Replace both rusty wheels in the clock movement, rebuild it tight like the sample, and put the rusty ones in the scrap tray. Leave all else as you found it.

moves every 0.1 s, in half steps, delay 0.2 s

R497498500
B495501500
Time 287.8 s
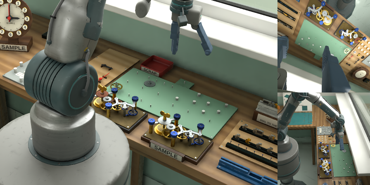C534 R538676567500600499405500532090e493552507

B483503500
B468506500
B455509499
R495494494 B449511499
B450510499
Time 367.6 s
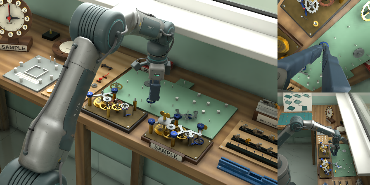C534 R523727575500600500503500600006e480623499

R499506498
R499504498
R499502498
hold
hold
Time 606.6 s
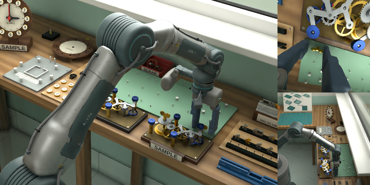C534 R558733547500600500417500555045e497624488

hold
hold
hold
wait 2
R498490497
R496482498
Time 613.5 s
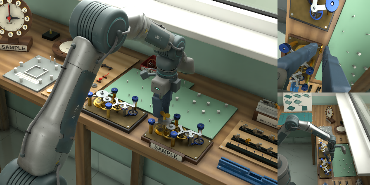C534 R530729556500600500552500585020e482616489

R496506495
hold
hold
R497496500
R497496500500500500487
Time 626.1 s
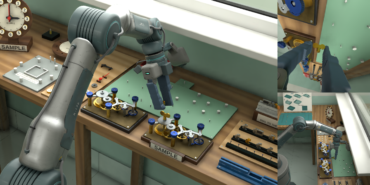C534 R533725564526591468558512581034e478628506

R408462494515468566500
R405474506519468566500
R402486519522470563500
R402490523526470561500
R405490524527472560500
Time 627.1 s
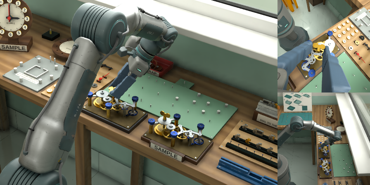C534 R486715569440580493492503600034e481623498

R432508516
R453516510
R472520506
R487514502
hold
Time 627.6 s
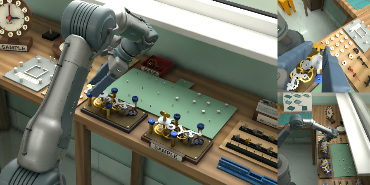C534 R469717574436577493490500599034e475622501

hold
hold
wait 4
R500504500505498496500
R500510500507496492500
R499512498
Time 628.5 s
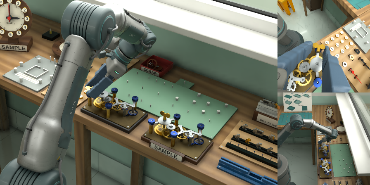C534 R468719574436577494490500599034e475622502

R500510497
R500508497
R500504497
R499500498
hold
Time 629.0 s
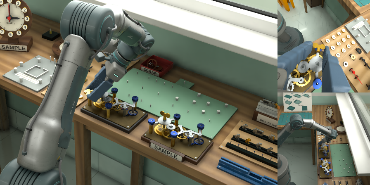C534 R468722574439579495488498599034e474622502

hold
R499498498500500500510
R499498498500500500506
hold
hold
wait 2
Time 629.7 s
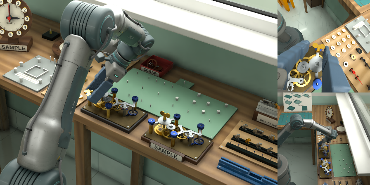C534 R468722574439579495488498599040e474622502

hold
hold
hold
R498498501500500500504
R500496503500500497500
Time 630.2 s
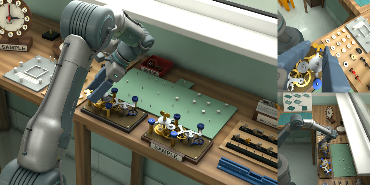C534 R468722574439579495488498599040e474622502

R500492503504500485500
R500490500507500472500
R499486498509498466500
R499488498508498464500
R500488500508498464500
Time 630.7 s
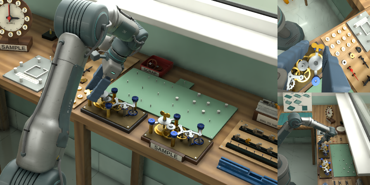C534 R468721575453588498487496599044e469617498

R500488500508498464500
R500490500508498464500
R499490498506498465500
R499492498506498465500
R499492498508498464500
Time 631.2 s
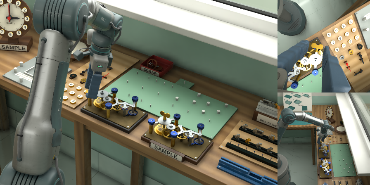C534 R468719575480598503484494598044e461611491

R500492500508498464500
R500494497509498466500
R500496497509498466500
R500496497508498464500
R499498498506498465500
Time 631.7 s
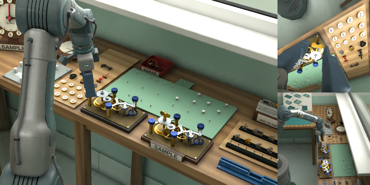C534 R468718575512599510479492598044e452607486

R499500498506500465500
R500500497508500464500
R500502497508498464500
R500502497508498464500
R500504497508498464500
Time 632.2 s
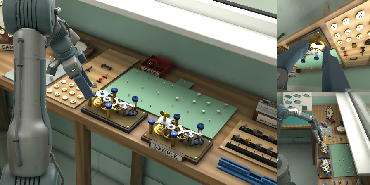C534 R468718575543588517475493597044e445607485

R500504497509498466500
R502504499508498467500
R502504496506498465500
R500504497508498467500
R500502497506500478500
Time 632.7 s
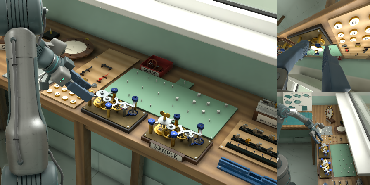C534 R468720575571566525471495596044e436611491

hold
hold
hold
hold
hold
hold
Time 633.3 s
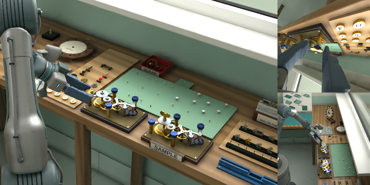C534 R468720575577559526470496595044e433613494

hold
hold
R503498498
hold
R503496498
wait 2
R502498496500498500497
R502498493
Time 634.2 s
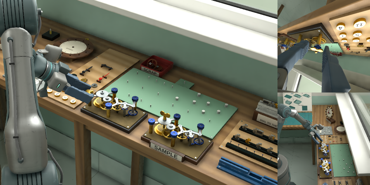C534 R468720575577559526470496595044e434613494

R501498494501498502500
hold
hold
R500498497500500500487
hold
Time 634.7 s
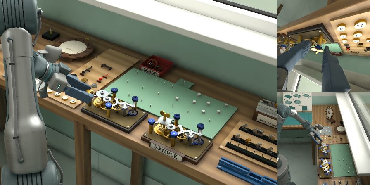C534 R468720574576559528469495595041e434612493

hold
hold
R502496499500500500492
hold
hold
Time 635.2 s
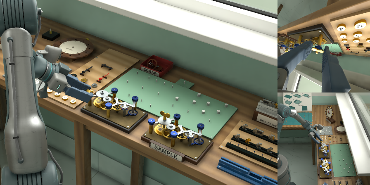C534 R468720574576559528469496595034e434612493

hold
R502494496
R502488496500500503500
R500486497496500515500
R500488497494500529500
R500490497492500536500
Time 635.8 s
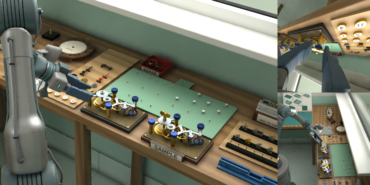C534 R468719574576559527469496595034e434612492

R500490497492500539500
R499490498492502539500
R500490497492502539500
R499490498493500538500
R500492497493500538500
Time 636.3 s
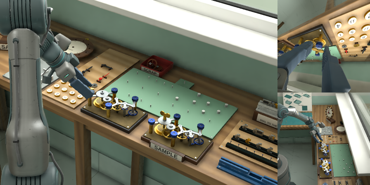C534 R468717574554582522472493596034e441606484

R500494497492500539500
R499494498490500537500
R498494497490500537500
R498496497492500539500
R498496497492500539500
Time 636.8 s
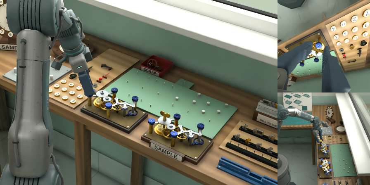C534 R468716574519597514475491597034e450606482

R498496497493500538500
R498496497493500538500
R499496498492500539500
R499496498490500537500
R498498497490500537500
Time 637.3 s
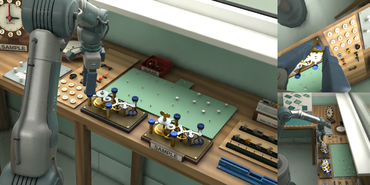C534 R467715574484599506479490597034e459609487

R498498497492500539500
R499496498492500539500
R499496498490502537500
R498496497492502536500
R498496497493500538500
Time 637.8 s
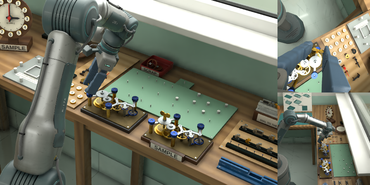C534 R467715574451587498482492598034e469616496

R498496497492500539500
R499496498492500539500
R499496498492500536500
R499496498494500522500
hold
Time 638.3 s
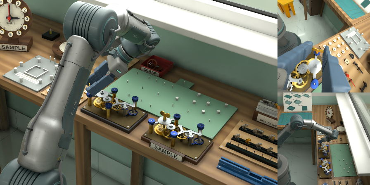C534 R466714574427568493485494599034e477624503

hold
hold
hold
hold
hold
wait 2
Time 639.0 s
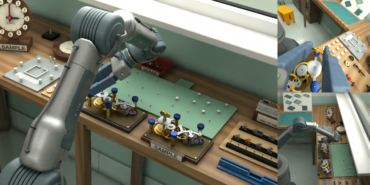C534 R466714574421560491486495599034e480628505

R496500498
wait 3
R499500498503500498500
R499504498504500495500
R499506498
R499506498
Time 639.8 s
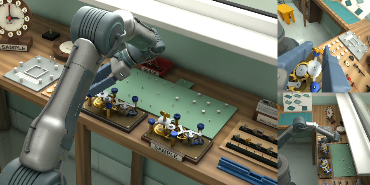C534 R466715574421561492486494599034e480627505

R499504498
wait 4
R499498498500500500510
hold
hold
hold
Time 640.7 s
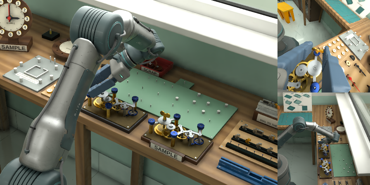C534 R466716574422562492486494599034e480627505

hold
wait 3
R498498501
R498498504500500497500
R500498503502500486500
R500496500502500473500
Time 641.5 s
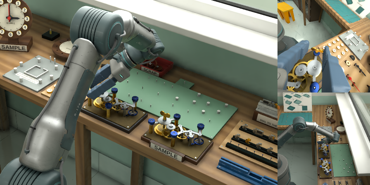C534 R466716574422563492486494599044e480627505

R499494498505500466500
R500494500504500465500
R502498499504502465500
R503498500504502465500
R502498499504500465500
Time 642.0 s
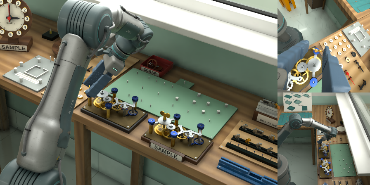C534 R466716575440580494484496599044e473621501

R502500499504500465500
R502502499504500465500
R503500498504500465500
R503502498502500466500
R503502498504500465500
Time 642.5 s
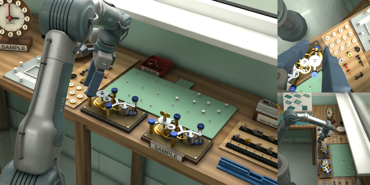C534 R467717575469595497484497599044e464614494

R503504498504500465500
R503500498503500468500
R502500499502500479500
R502498499
hold
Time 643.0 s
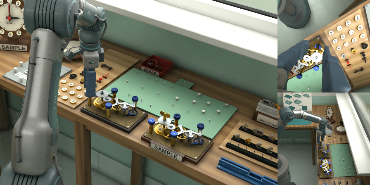C534 R468718575499600500483500599044e456610491

hold
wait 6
R502498499
hold
hold
R500496497
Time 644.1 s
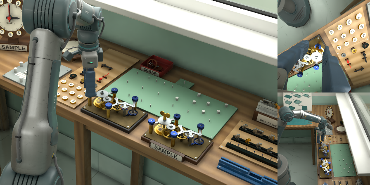C534 R468718575500600500483500599044e455610490

R500496497500500500497
R501496494
R501498494
R501498494
hold
hold
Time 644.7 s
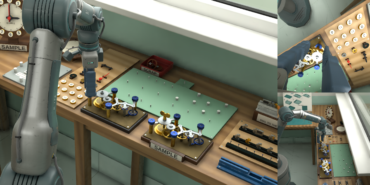C534 R468718574500600500483500599041e455610490

R500498497500500500485
hold
hold
hold
hold
hold
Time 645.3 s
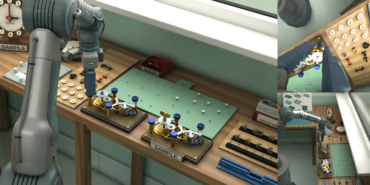C534 R469718574500600500483500599034e455610490

R500490500
R500482500500496500500
R502478499500482500500
R503478498500466500500
R513480500500450500500
R521482502500438500500
R527494502500434500500
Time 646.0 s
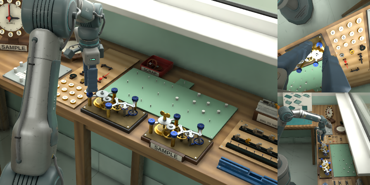C534 R469714574500600500470500595034e455609489

R526506501500436500500
R521510502500444500500
R516508501500456500500
R507504500500476500500
hold
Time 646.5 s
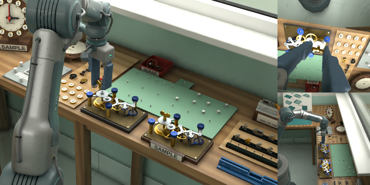C534 R475714575500600500423500564034e457610490

hold
hold
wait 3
R500502497502498499500
R500508497
R500508497
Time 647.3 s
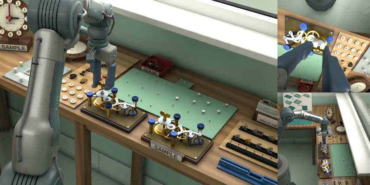C534 R476715575500600500416500555034e458610490

R500506497
R499506498
R499504498
hold
R500500497
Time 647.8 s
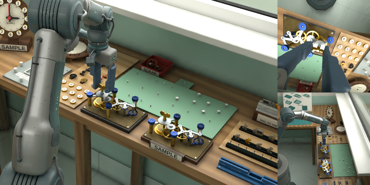C534 R476718575500600500416500555034e458611491

hold
hold
R500502497
R500506497
R500508497
R500510497
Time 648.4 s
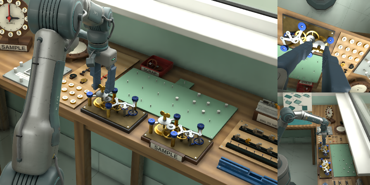C534 R476718575500600500416500555034e458611491

R500510497
hold
hold
R500500497
R499494496
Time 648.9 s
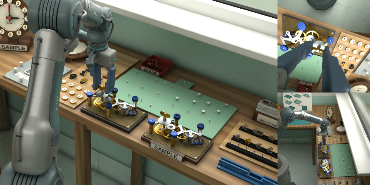C534 R476718575501600500416501555034e458611492

R499492496
hold
hold
R499494496501500502510
R500496497
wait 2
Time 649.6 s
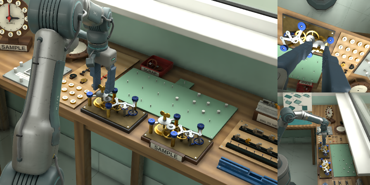C534 R476718575501600500416501555034e458611491

hold
hold
hold
R499496498
R497496500
R497488500
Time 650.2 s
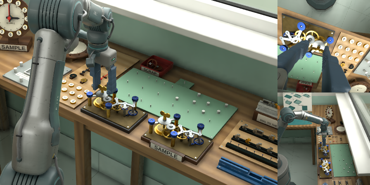C534 R476718575500600500416500555044e458611491

R499478498
R499470498
R500466497500500500516
R510462490
R522460479
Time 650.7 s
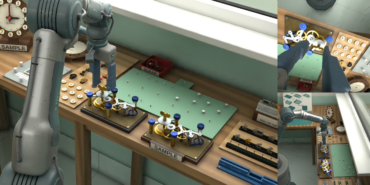C534 R475713576500600500416500555044e457610490

R530456473
R531452472
R528458474
R522468479
R512482489
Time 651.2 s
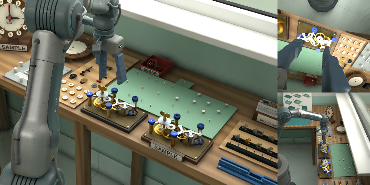C534 R482702570500600500416500555060e458606482

hold
hold
hold
hold
hold
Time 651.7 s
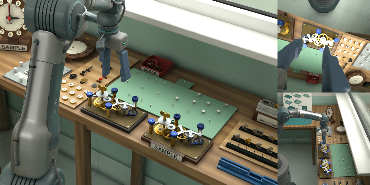C534 R484700569500600500416500555060e459606481

hold
hold
hold
hold
hold
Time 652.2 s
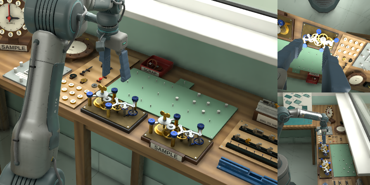C534 R484700569500600500416500555060e459606481

done
